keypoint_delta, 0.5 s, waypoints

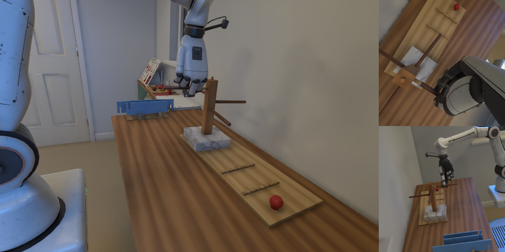R 4 144 749, -26 72 65, 23 70 -68, 9, tips 21 51 176, 34 80 178, 9 81 178, -14 61 79, -31 59 72. Base. Camera 404, 2 38 93, 100 -6 0

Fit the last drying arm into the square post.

R505501502505506496501494508t500508498i499496499m500497499r500500500l501500500 B500500500
